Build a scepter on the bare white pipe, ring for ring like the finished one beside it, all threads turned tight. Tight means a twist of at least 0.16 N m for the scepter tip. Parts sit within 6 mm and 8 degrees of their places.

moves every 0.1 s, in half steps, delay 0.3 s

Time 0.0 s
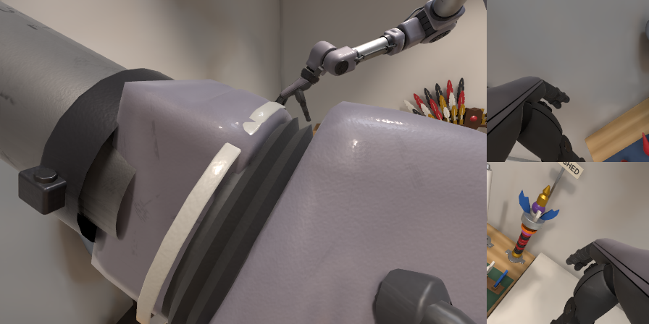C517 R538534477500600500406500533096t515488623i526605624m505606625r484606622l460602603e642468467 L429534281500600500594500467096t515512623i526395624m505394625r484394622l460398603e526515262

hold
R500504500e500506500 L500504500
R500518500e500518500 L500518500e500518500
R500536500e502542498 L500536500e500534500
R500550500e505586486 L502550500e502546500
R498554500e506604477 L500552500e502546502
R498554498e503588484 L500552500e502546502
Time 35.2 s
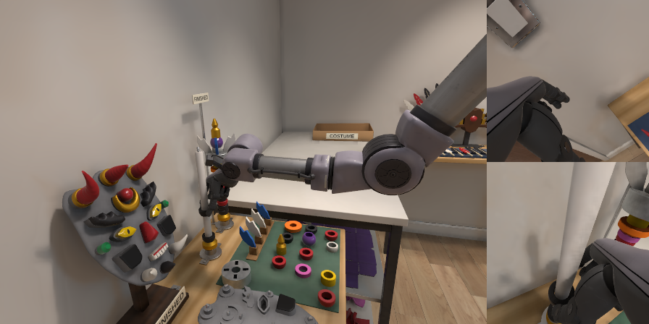C517 R468592418464591478461507592021t515520624i522566626m505545563r488543556l472540551e564540364 L421554236500600500594500467096t515512623i526395624m505394625r484394622l460398603e519534216

R500522498
hold
hold
R498502498502500498500t502514497i499487496
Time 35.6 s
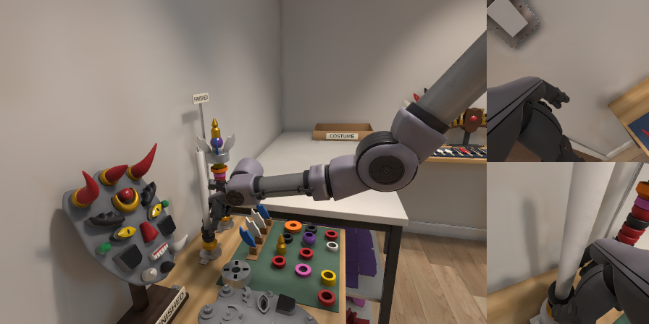C517 R468603418464591478461507592021t515520624i522566626m505545563r488543556l472540551e562538364 L421554236500600500594500467096t515512623i526395624m505394625r484394622l460398603e519534216

R498500498504500496500t501505499i500495499
R498500498504500494500t500499500i500501500
R500498500504500494500
R514482505t500499500
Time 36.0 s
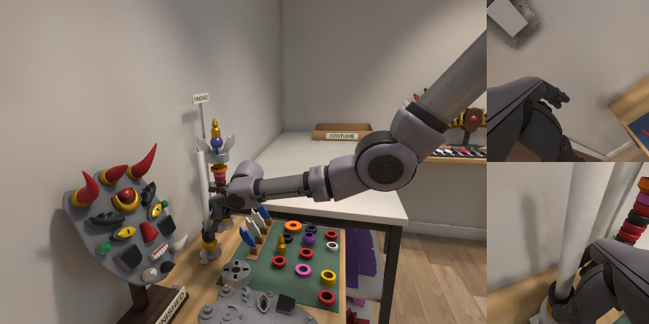C517 R468604418464591479461506592022t515519624i522566626m505545563r488543556l472540551e561538364 L421554236500600500594500467096t515512623i526395624m505394625r484394622l460398603e519534216

R535466511500502498500i500501500
R564454519t500497500i500502500
R584454519500504500500t500494500i501508500m500499503r500499503l500499502
R600464520500506502500t500492500i501512500m500498507r500498506l501498505
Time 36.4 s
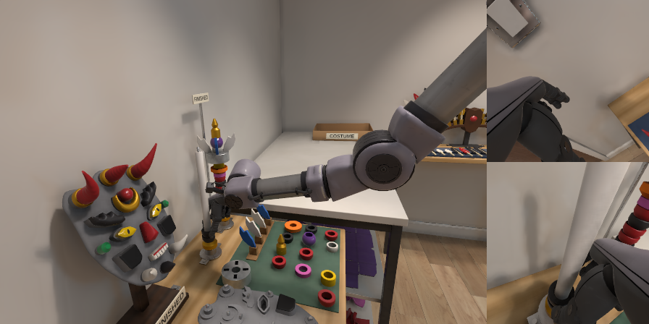C517 R469602419467592481462505592024t515518624i522568626m505545563r488543556l472540551e565540363 L421553236500600500594500467096t515512623i526395624m505394625r484394622l460398603e519534216

R608484516498506502500t500492500i501511500m500498507r500497507l501497506
R611498513498506500500t500496500m500499507r500498506l500498505
R611508511498508500500t500499500m500500505r500499504l500500504
R609512511498508502500t500502500i500501500r500500503
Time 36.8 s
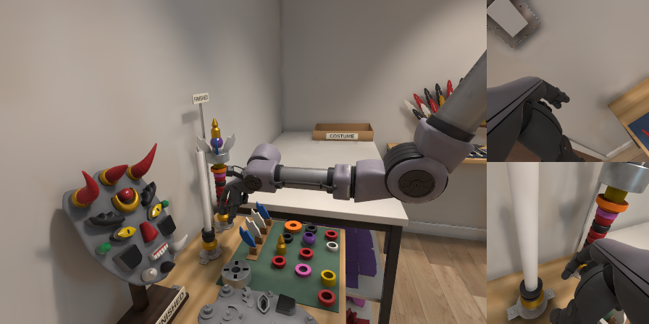C517 R487593423466592482465505594035t515511624i523578626m505544568r488541560l473539554e585548365 L421553236500600500594500467096t515512623i526395624m505394625r484394622l460398603e519534216

R611514511500508502500
R611512511500508502500t500501500l500500501
R613514511498508500500
R611512511498508500500
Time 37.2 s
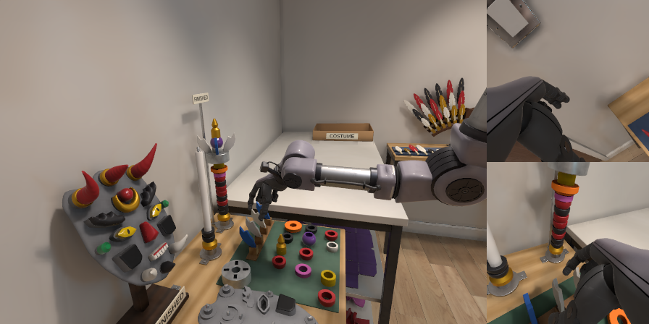C517 R507595425465592483469506595039t515509624i524582626m505543573r489540565l473538559e603549368 L421553236500600500594500467096t515512623i526395624m505394625r484394622l460398603e519534216

R611512511500508502500
R611512511500508502500
R609514511498508500500
R609514511498508502500
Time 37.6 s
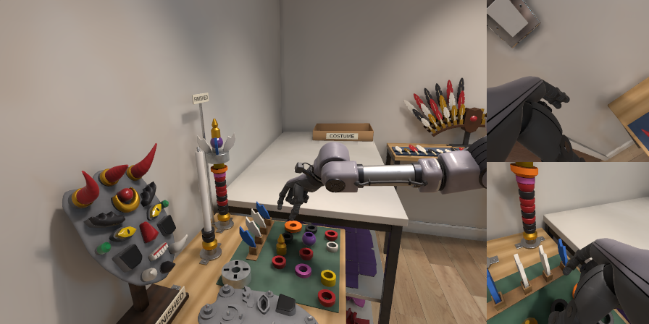C517 R533597428463592485476506597038t515510624i524582626m505543574r489540566l473538559e633542374 L421553236500600500594500467096t515512623i526395624m505394625r484394622l460398603e519534216

R605522510498510502500
R589546507500510502500
R562568503500508500500
R530570498
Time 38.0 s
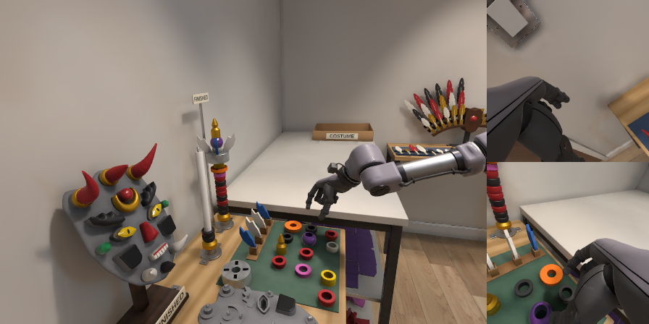C517 R555600430461591487481506598038t515510624i524582626m505543574r489540566l473538559e653528381 L421553236500600500594500467096t515512623i526395624m505394625r484394622l460398603e519534216

R506556498500504500500
R494530500
R496512498
R500500500
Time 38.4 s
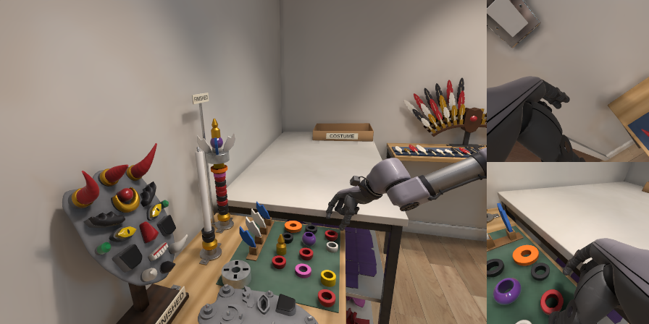C517 R566612431460591488486507599038t515510624i524582626m505543574r489540566l473538559e652532375 L421554236500600500594500467096t515512623i526395624m505394625r484394622l460398603e519534216

hold
R500502500t500501500i500499500
R494512498t500504500i500495500
R488522497
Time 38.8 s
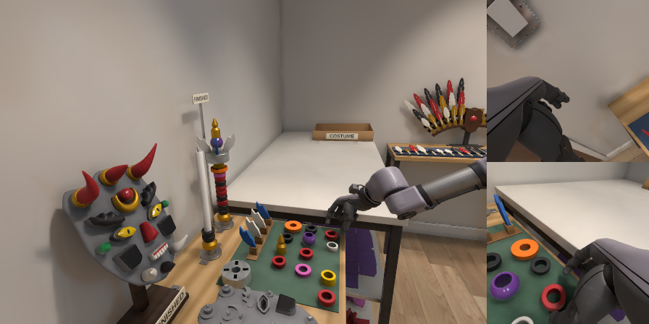C517 R566615431459591489487506599038t515510624i524582626m505543574r489540566l473538559e651533374 L421554236500600500594500467096t515512623i526395624m505394625r484394622l460398603e519534216

R486524495t500504500i500495500
R490520497t500503500i500495500
Rt500503500i500494500
R500504500t500504500i500494500
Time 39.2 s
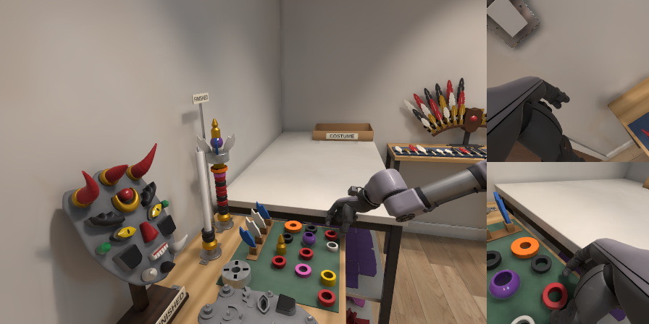C517 R564618430459591489487506599032t515513624i523578626m505543574r489540566l473538559e648536371 L421554236500600500594500467096t515512623i526395624m505394625r484394622l460398603e519534216

Rt500504500i500494500
Rt500504500i500494500
Rt500504500i500494500
Rt500502500i500496499
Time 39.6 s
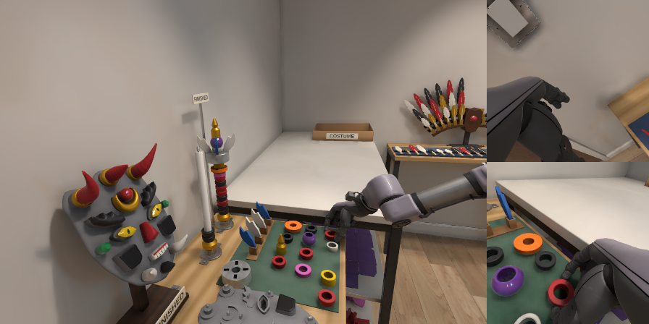C517 R563620430460591489487506599026t515517624i523572626m505543574r489540566l473538559e647537371 L421553236500600500594500467096t515512623i526395624m505394625r484394622l460398603e519534216

Rt500509498i499491497m500500499r500500498l500500499
Rt501516497i499485495m500500497r500500497l500500497
R500496500t502518496i499484495
R498476500500498500500t503519497i499483495m500500497r500500497
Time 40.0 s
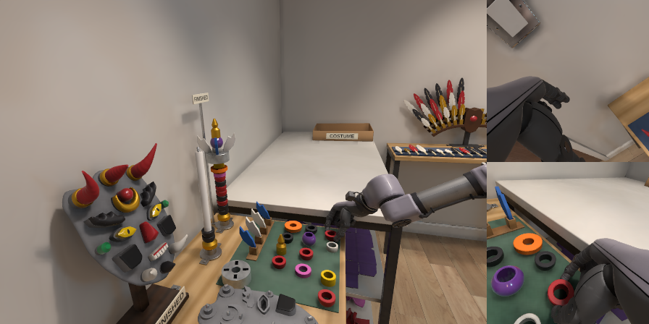C517 R564620430460591489487506599022t515518625i522567626m505543574r489540566l473538559e647537371 L421554236500600500594500467096t515512623i526395624m505394625r484394622l460398603e519534216

R494452500m500500497r500500497l500500498
R480428500500496500500m500500497l500500498
R461414495t503517496m500500497r500500497l500500498
R439410493500494500500m500500497l500501498
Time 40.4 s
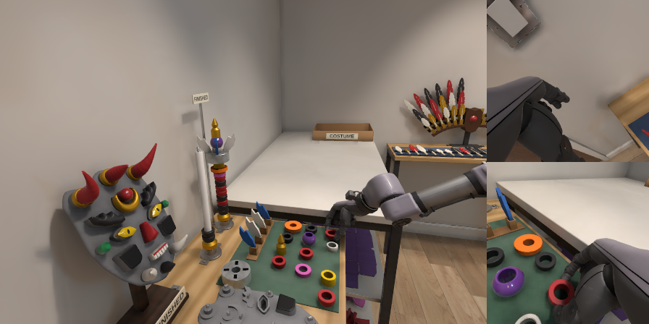C517 R563617430460591489486506599020t514520624i522567626m505543570r489540562l473538557e649535373 L421553236500600500594500467096t515512623i526395624m505394625r484394622l460398603e519534216

R427416492498494500500
R421420492498492500500i498482494m500500497r500501498l500501498
R419420492500492500500
R421424490500494500500
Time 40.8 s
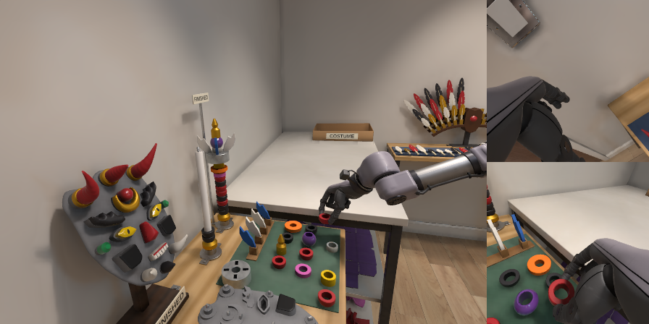C517 R555600429460591488483506598020t514521624i522567626m505543566r489540559l473538554e649531379 L421554236500600500594500467096t515512623i526395624m505394625r484394622l460398603e519534216

R421424490500494500500t504517496m500501499r500501499l500501498
R421424490500494500500
R419422492500492500500
R419422490500492500500
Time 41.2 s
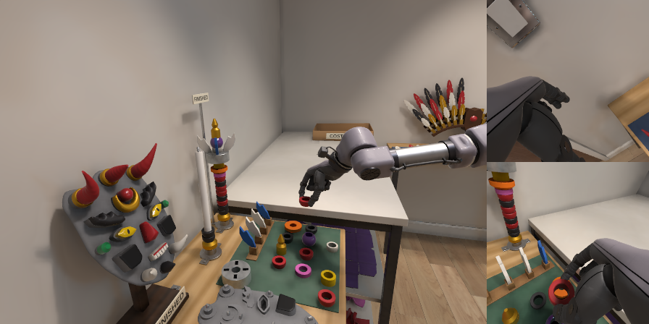C517 R540586427461591485479507598020t514521624i522567626m505543564r488541557l473539552e642534382 L421554236500600500594500467096t515512623i526395624m505394625r484394622l460398603e519534216

R421424492500494500500
R421422492500494502500
R419422492500494500500
R419422490500494500500
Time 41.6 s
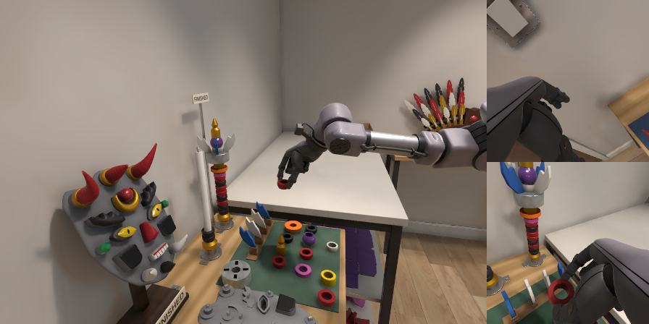C517 R522568425462591483474507596020t515520624i522567626m505544563r488542556l472540551e621542382 L421554236500600500594500467096t515512623i526395624m505394625r484394622l460398603e519534216

R421424490500494500500
R421424492500494500500
R419422492500494500500
R413428491500494500500
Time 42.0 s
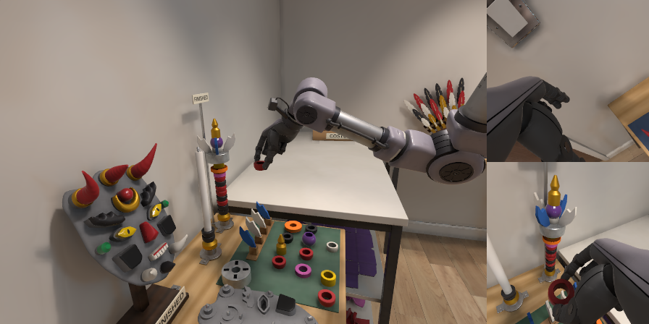C517 R505552423462591482470507595020t515520624i522567626m505544563r488542556l472540551e596545379 L421553236500600500594500467096t515512623i526395624m505394625r484394622l460398603e519534216

R409442489500492500500
R403460488
R403480488502494500500
R421500490
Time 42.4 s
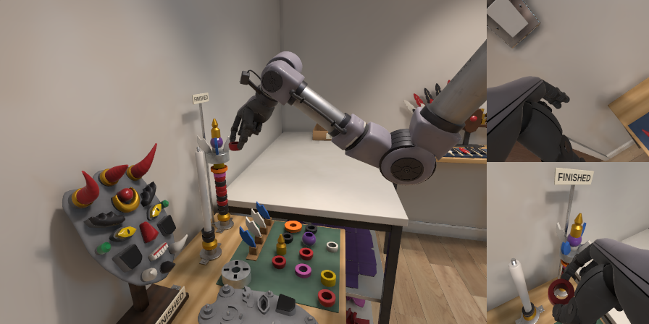C517 R491539421463591480466507594020t515520624i522567626m505544563r488542556l472540551e577541377 L421553236500600500594500467096t515512623i526395624m505394625r484394622l460398603e519534216

R441508493
R470508496500498502500
R490504499
hold
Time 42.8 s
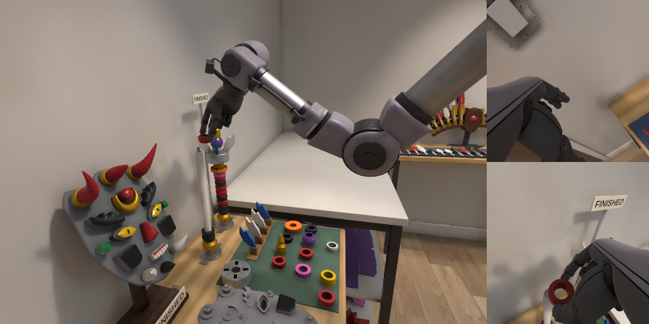C517 R472533419464591479462507592020t515520624i522567626m505544563r488542556l472540551e558533371 L421553236500600500594500467096t515512623i526395624m505394625r484394622l460398603e519534216

hold
R500516500
R500534502
R500542500
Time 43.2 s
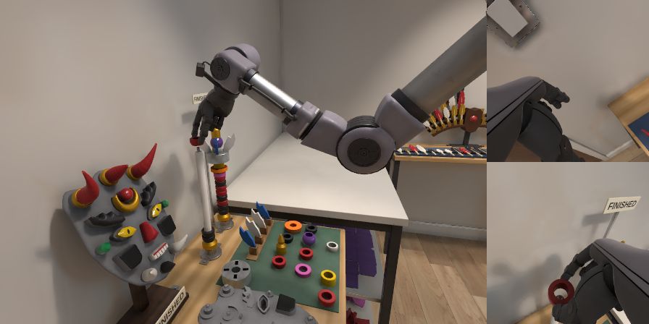C517 R468534418464591478461507592020t515520624i522567626m505544563r488542556l472540551e555532369 L421554236500600500594500467096t515512623i526395624m505394625r484394622l460398603e519534216

R500542500
R500552500
R500572500
R500594498
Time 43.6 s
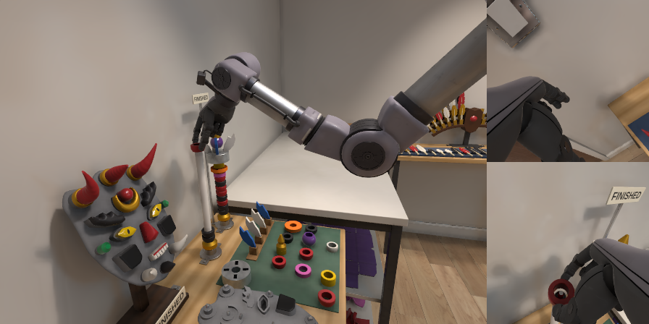C517 R468540418464591478461507592020t515520624i522567626m505544563r488542556l472540551e557534369 L421554236500600500594500467096t515512623i526395624m505394625r484394622l460398603e519534216

R500606498
R500612500
R500614500
R500612500
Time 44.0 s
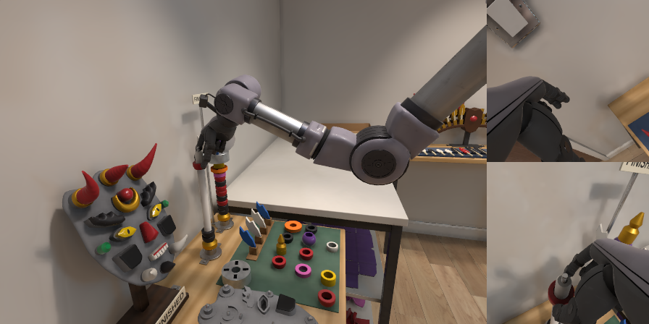C517 R468554418464591478461507592020t515520624i522567626m505544563r488542556l472540551e561537367 L421554236500600500594500467096t515512623i526395624m505394625r484394622l460398603e519534216

R502614500
R500608500
R500592500
R500570500
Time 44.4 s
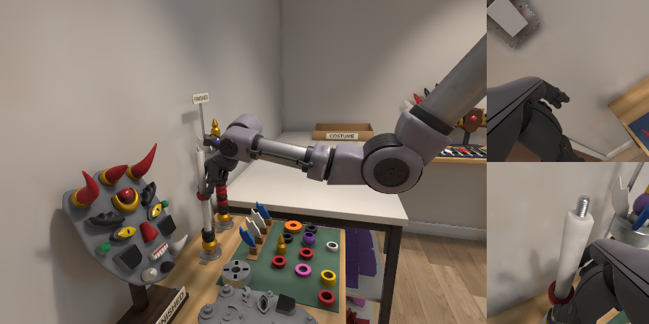C517 R468580418464591478461507592020t515520624i522567626m505544563r488542556l472540551e565540364 L421554236500600500594500467096t515512623i526395624m505394625r484394622l460398603e519534216

R500548500
R500524500
hold
R500502500
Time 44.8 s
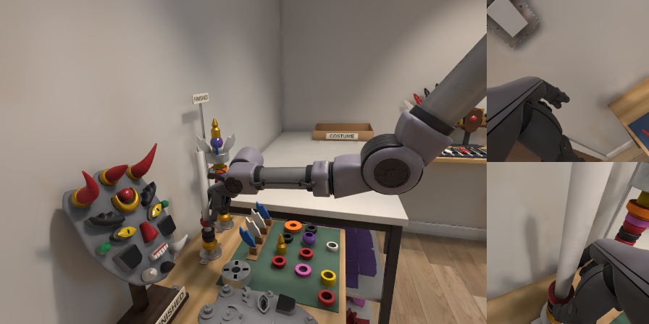C517 R468597418464591478461507592020t515520624i522567626m505544563r488542556l472540551e564540364 L421554236500600500594500467096t515512623i526395624m505394625r484394622l460398603e519534216

hold
hold
R500500500502500498500t503513498i499487496r500501499
R500500500504500494500t501505499i500495499r500501500
R498500500504502494500t499500500i500501500r500499500
